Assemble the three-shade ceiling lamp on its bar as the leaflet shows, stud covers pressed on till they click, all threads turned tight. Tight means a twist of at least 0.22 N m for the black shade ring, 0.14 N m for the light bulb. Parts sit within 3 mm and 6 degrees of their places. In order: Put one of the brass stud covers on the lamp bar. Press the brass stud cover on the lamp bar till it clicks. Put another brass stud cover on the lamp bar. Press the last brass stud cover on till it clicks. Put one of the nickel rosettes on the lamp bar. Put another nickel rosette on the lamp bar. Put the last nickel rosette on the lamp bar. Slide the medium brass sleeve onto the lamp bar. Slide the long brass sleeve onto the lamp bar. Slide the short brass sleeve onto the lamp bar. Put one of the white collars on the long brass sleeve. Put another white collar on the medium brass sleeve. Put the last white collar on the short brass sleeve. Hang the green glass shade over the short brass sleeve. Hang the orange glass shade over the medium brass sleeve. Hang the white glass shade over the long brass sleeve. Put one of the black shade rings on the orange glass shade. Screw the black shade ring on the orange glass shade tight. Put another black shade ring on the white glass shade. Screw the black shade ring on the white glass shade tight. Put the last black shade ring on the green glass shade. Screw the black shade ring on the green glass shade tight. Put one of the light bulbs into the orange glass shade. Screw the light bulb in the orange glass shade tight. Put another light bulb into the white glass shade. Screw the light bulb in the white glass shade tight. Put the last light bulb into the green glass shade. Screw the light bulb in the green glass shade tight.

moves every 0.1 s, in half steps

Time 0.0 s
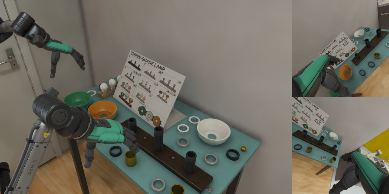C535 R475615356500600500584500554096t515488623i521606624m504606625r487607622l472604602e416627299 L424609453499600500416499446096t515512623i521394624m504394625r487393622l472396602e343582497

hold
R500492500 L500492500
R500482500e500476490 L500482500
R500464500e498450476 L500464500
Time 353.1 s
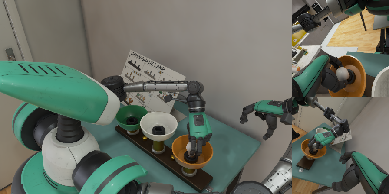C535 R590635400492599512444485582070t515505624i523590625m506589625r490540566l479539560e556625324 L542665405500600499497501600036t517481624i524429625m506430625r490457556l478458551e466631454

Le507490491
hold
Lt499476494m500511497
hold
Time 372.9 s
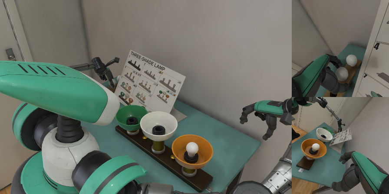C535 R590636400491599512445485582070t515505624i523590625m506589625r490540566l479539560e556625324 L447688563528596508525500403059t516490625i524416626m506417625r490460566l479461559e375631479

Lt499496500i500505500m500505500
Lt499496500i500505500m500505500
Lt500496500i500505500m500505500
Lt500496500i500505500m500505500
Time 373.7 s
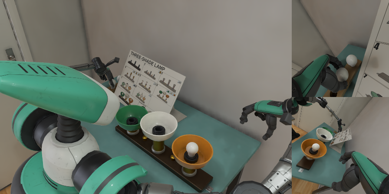C535 R590636400491599512445485582070t515505624i523590625m506589625r490540566l479539560e556625324 L447688563528596508525500403040t515484625i524428626m506429626r490460566l479461559e375631479

Lt500494499i499503499m500502499r500500499
Lt501489499i499505499m500503499r500500497l500500498
Lt501486498i499507499m500505498
Lt501487498r500500497l501500497
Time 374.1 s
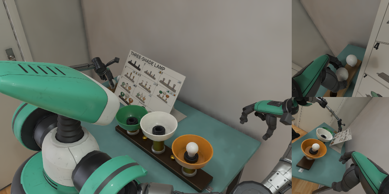C535 R590636400491599512445485582070t515505624i523590625m506589625r490540566l479539560e556625324 L447688563528596508525500403038t515482625i524428626m506429625r490460564l479461558e375631479

L500496500i499508498m500506498r500500497
L500490500r500500497l501499498
L500478500t501487498r500500497l500500498
L500464498
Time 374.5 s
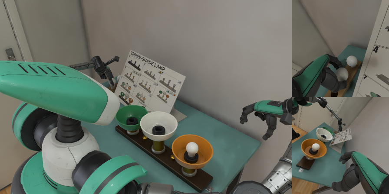C535 R590636400491599512445485582070t515505624i523590625m506589625r490540566l479539560e556625324 L447687563528596508525500403038t515482625i524429625m506430625r490460561l479460555e375631479

L503444493r500500497l500500498
L506424489
L511410480r500499498l500499498
L513404469e496480499
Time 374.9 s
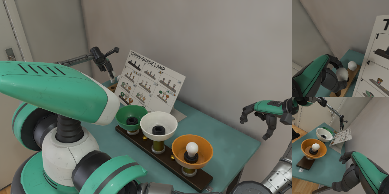C535 R590636400491599512445485582070t515505624i523590625m506589625r490540566l479539560e556625324 L448670561529596508525501403038t515482625i524429625m506430625r490460558l479460553e374629478

L521408456e495480497
L529420442r499499499l500499499e499482496
L539440427e499486496
L546458413e500488498
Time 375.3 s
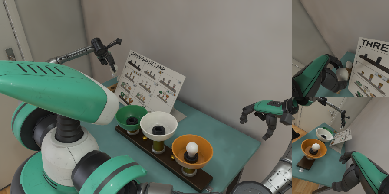C535 R590636400491599512445485582070t515505624i523590625m506589625r490540566l479539560e556625324 L454655548529595508525501403038t515482625i524429625m506430625r490459557l478459552e373625477

L551472402r500499499e504488499
L552480398
L554484396498500498500
L556484395
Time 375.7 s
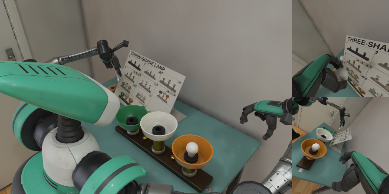C535 R590635400491599512445485582070t515505624i523590625m506589625r490540566l479539560e556625324 L465651527529595508525501403038t515482625i524429625m506430625r490458556l478459551e375623478

L556486395
L556486395e536470510
L556484395
L555482394
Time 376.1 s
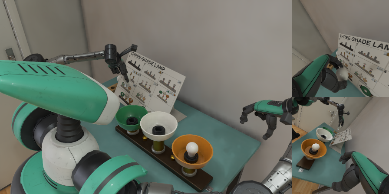C535 R590635400492599512444485582070t515505624i523590625m506589625r490540566l479539560e556625324 L475648506529595508525500403038t515482625i524429625m506430625r490458556l478459551e382618480

L553486394
L554486396e568460505
L556484395e575452500
L556482395e580452495
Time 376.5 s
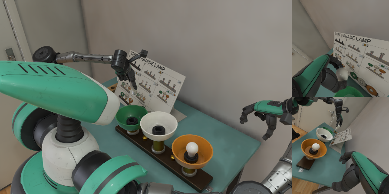C535 R590636400492599512445486582070t515505624i523590625m506589625r490540566l479539560e556625324 L486645485529595508525500403038t515482625i524429625m506430625r490458556l478459551e395610481

L555482394e580438483
L553484394e578424467
L552482396e577418453
L552484396e578426444
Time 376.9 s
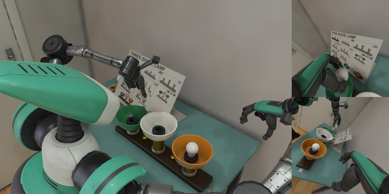C535 R590636400491599512445485582070t515505624i523590625m506589625r490540566l479539560e556625324 L497642464529595508525500403038t515482625i524429625m506430625r490458556l478459551e412596475

L552486396e576428435
L554488398e578444434
L549498405e578466443
L543512416
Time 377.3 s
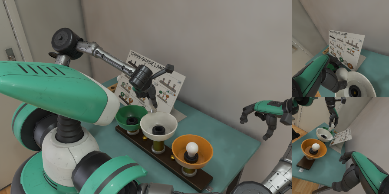C535 R590636399492599512445485582070t515505624i523590625m506589625r490540566l479539560e556625324 L507640443529595508525500403038t515482625i524429625m506430625r490458556l478459551e428584462

L534522434
L523530456
L512530474
L504528489
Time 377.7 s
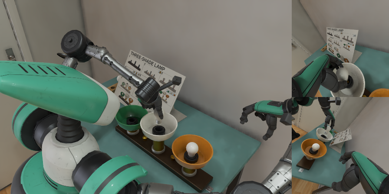C535 R590636400491599512445485582070t515505624i523590625m506589625r490540566l479539560e556625324 L511646435529596508525500403038t515482625i524429625m506430625r490458556l478459551e437585457

L500518498
L500508500
hold
L500500500
hold
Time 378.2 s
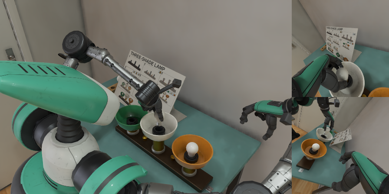C535 R590636400491599512445485582070t515505624i523590625m506589625r490540566l479539560e556625324 L511648435529595507525500403038t515482625i524429625m506430625r490458556l478459551e438586457

L498504502
L498512502498500498500
L496522503496500499500
L497528505
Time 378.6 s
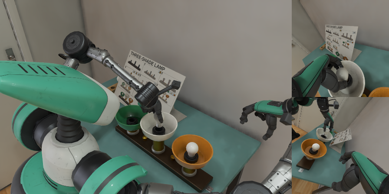C535 R590636400491599512445485582070t515505624i523590625m506589625r490540566l479539560e556625324 L511650435529595506525498403038t515482625i524429625m506430625r490458556l478459551e438587458

L499528504496500501500
L500526502
L498520500e504502499
L498516498
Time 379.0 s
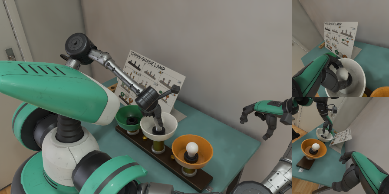C535 R590636400491599512445485582070t515505624i523590625m506589625r490540566l479539560e556625324 L511656436529596504525497403038t515482625i524429625m506430625r490458556l478459551e439589459

L500508498
hold
hold
L500502502500546500500t501484497i500508499m500506499r500499500
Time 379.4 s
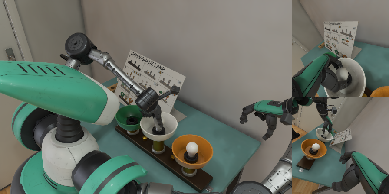C535 R590636400491599512445485582070t515505624i523590625m506589625r490540566l479539560e556625324 L511657436529596504523497403038t515482625i524429625m506430625r490458556l478459551e439588459

L501502504500590500500t501477495i499512498m500510498e420516558
L501500506500616500500t502476494i499513497m500511497
L503500506500618500500t502476494i498514497e394548568
L503500504502618500500m500511496
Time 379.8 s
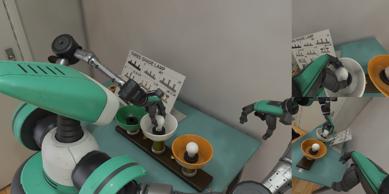C535 R590636400491599512445485582070t515505624i523590625m506589625r490540566l479539560e556625324 L511657436523596482448496415036t515481624i524429626m506430625r490457556l478459551e422594472

L502500502502610500500
L502498502500572498500
hold
hold
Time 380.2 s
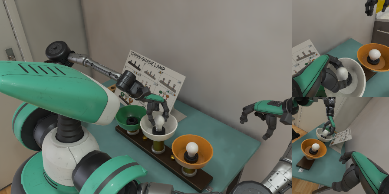C535 R590636400491599512445485582070t515505624i523590625m506589625r490540566l479539560e556625324 L511657436514595474418497443036t515480624i524429626m506430625r490457556l478459551e411604479

hold
L500498500500500500500t501488498i499507499m500506499
Lt501500500i501500500m500501500
Lt500501500i500499500m500499500
L500498498500492502500t500501500i500498500m500498500
L497498496505456505500t500501500i499498500m500498500e537460476
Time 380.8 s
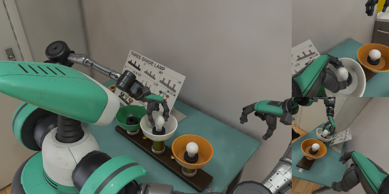C535 R590636400492599512445485582070t515505624i523590625m506589625r490540566l479539560e556625324 L511657436515596474419497442041t515483624i525427626m506428626r490457556l478459551e411603479

L497498494510420509500t500502500i500497500m500497500
L499498492512398510500t500507500i500491500m500491500r500501502l500501501e604424430
L503498491511394514500t500508500i500490500m500489500r500502506l501502505e616436420
L503498495507392517500t500505500r500501505e616456416
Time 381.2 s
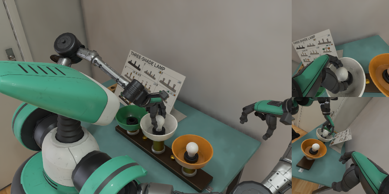C535 R590635399492599512445485582070t515505624i523590625m506589625r490540566l479539560e556625324 L511657435518598491468497405054t515489625i524419626m506420626r490458559l478460553e428591467

L501500496503392518500r500501503l500501503
L500500498501392518500r500500502l500500502
L500500498497394519500r500500502l500501502e578494422
L502500500495394517500r500500502l501501502e564492422
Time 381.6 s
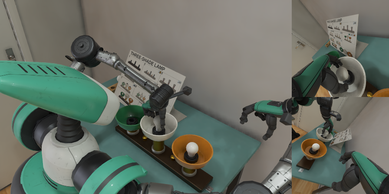C535 R590636400492599512445486582070t515505624i523590625m506589625r490540566l479539560e556625324 L511657435508600502542498409060t515490624i524416626m506416626r490459563l478461557e447588452

L502498500492400513500r500500502l500500502e557524462
L502498498493436509500r500500502
L498502502e518526509
Lr500501501
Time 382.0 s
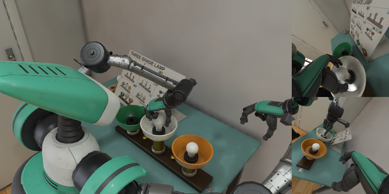C535 R590636399491599512445485582070t515505624i523590625m506589625r490540566l479539560e556625324 L512657435500600500579500438060t515490624i524416626m506416626r490459565l478461559e455592447

L498500500500500500500r500501501
hold
hold
hold
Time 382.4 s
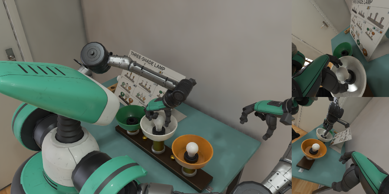C535 R590635399492599512445485582070t515505624i523590625m506589625r490540566l479539560e556625324 L511657435500600500579500438060t515490624i524416626m506416626r490460566l478461559e455593448

hold
hold
L498500500
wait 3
Lt500495500i499504500m500505500
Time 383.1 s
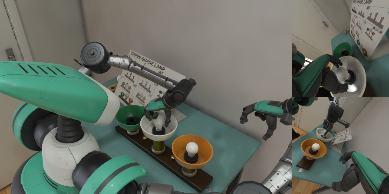C535 R590636400491599512445485582070t515505624i523590625m506589625r490540566l479539560e556625324 L511657435500600500579500438060t515490624i524416626m506416626r490460566l478461559e455593448

hold
Lm500505500
Lt500496500i500505500m500506500
Lt500496500m500506500
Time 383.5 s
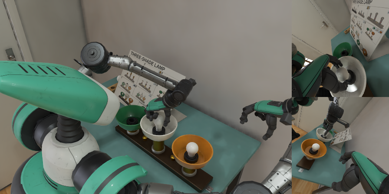C535 R590636400491599512445485582070t515505624i523590625m506589625r490540566l479539560e556625324 L511657435500600500579500438049t515485625i523420626m506422626r490460566l478461559e455593448

Lt500496500i500506500m500506500
Lt500496500i500507500m500506500
Lt500496500i500507500m500506500
Lt500501500i500507500m500501500
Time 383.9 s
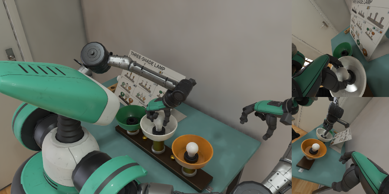C535 R590636400491599512445485582070t515505624i523590625m506589625r490540566l479539560e556625324 L511657435500600500579500438039t515482625i524428626m506428626r490460566l478461559e455593448

Lt501495499i500504499m500503499
Lt501486497i499507498m500507497r500499498l501500498
Lt502477495i499510497m500511496r500500497
L502498500500524500500t502476494i499512497m500511496r500500497l501499497e490480489
L500498500500566500500t502476494i499513497m500512496r500500497e468452481
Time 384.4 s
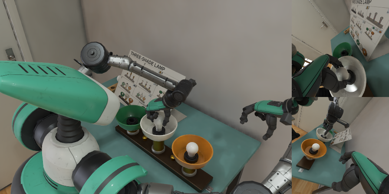C535 R590636400491599512445485582070t515505624i523590625m506589625r490540566l479539560e556625324 L511657435500600500578500438036t515480624i524429626m506430625r490460564l479461557e454592447

L500498500500598500500r500500497l501500498e450444490
L500498500500610500500r500500497l500500498
L500496500500612500500r500500497l500500498
L500496500500614500500
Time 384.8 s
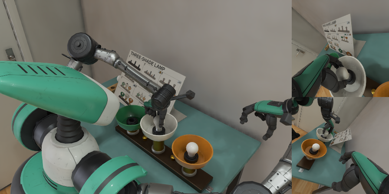C535 R590636399491599512445485582070t515505624i523590625m506589625r490540566l479539560e556625324 L511657435500600500513500401036t515480624i524429626m507430625r490460560l479460554e444584450

L500496500500614500500r500499497l500499498
L500496500500612498500
L500498500500612498500e414530571
L500498500500612500500m499512496r499499499l500499499
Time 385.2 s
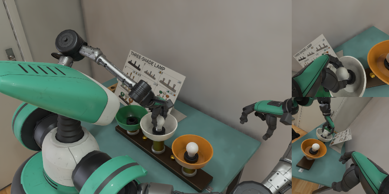C535 R590636400491599512445485582070t515505624i523590625m506589625r490540566l479539560e556625324 L511657436500600500438500422036t515480624i524429626m507430625r490459557l479459552e428587464

L500498498500612500500
L500498500500612500500e429564558
L498498500500610500500r500499499
L498498500500606500500
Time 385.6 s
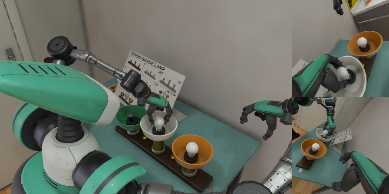C535 R590636400491599512445485582070t515505624i523590625m506589625r490540566l479539560e556625324 L512657436500600500402500479036t515480624i524429626m506430625r490458557l478458552e414599476

L498498500498604500500e490588540
L498498500498604502500e521610539
L498498500498606502500
L498500500498610502500
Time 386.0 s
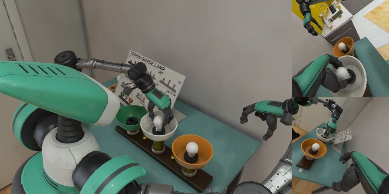C535 R590636400492599512445485582070t515505624i523590625m506589625r490540566l479539560e556625324 L512657435500600501418500558036t516480624i524429626m506430625r490458556l478458551e416618483

L498498500498614502500
L496498501498614502500
L496498501499614504500e595520472
L496498501501614504500t500478495i498515496r500499499l500500499
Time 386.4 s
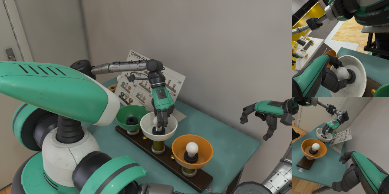C535 R590636399492599512445485582070t515505624i523590625m506589625r490540566l479539560e556625324 L512657435501600500483500598036t516479624i524428626m506429625r490458556l478458551e432626481

L496498503501616504500e597490451
L496498503501614504500
L498498502503614504500e581470440
L498498500503612504500e568434434
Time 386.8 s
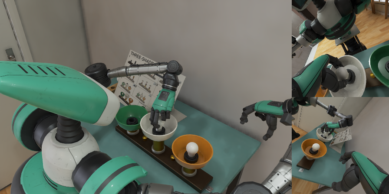C535 R590636399492599512445485582070t515505624i523590625m506589625r490540566l479539560e556625324 L512658435501600500558500581035t514479624i524429626m506429625r490457555l478458551e450624470

Re500502500 L498498500503600504500e547400431
L498496502503562504500e522422450
hold
L499496504500504502500
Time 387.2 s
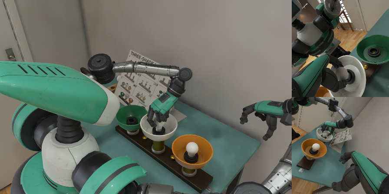C535 R590636399491599512445485582070t515505624i523590625m506589625r490540566l479539560e556625324 L512658435501600500589499547035t514479624i524429626m506429625r490457555l478458551e455611461

hold
hold
Lt503484497i498510498m500509497
Lt501495499i500503499m500503499
L500494502t500501500i500499500m500499500
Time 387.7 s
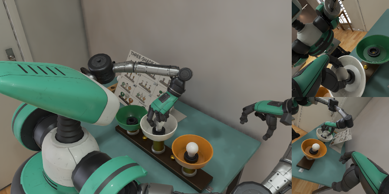C535 R590636399491599512445485582070t515505624i523590625m506589625r490540566l479539560e556625324 L512658435501600500589500546037t513480624i524428626m506428626r490457555l478458551e455611461

L500494502500490502500t500501500i500499500m500499500
L498496500500454502500t500502500i500499500m500499500e478492516
L498498500500414500500t500503500i500499500m500499500
L498498500500392500500t501506500i500494500m500495500r500501502l500501501
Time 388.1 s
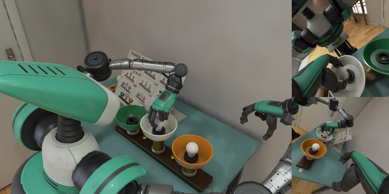C535 R590636400491599512445485582070t515505624i523590625m506589625r490540566l479539560e556625324 L512658436501600501564499576043t513482624i524425626m506424626r490457555l478458551e451610465

L498498498498386500500t501510500i499488499m500489499r500502504l500501503e423510559
L498498498498384502500t501507500r500503505l501502506e411520561
L498498498498384502500t501504500i500495500m500495499r500501506
L498496498498386500500i500501500r500501504l501500502e399488537
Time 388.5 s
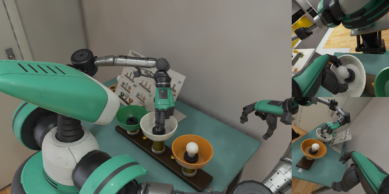C535 R590635400491599512444485582070t515505624i523590625m506589625r490540566l479539560e556624324 L512657436500600501491499600061t514490624i524414625m506415625r490459562l478461556e435612476

L495500497498386498500m500501500l500500502
L497498496498386498500r500500502e408454505
L497498496498386500500r500500502
L497500496498390500500r500500502l500500502e438414466
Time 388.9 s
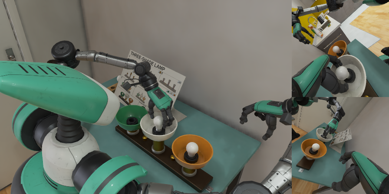C535 R590636400491599512445485582070t515505624i523590625m506589625r490540566l479539560e556625324 L512658436500600501423499564060t515491624i524416625m506416625r490460564l478461558e417603478

L499498494498394498500r500500502
L499498494498396498500e479378412
L499500494498398500500l501500501
L500500498500398500500e519372347
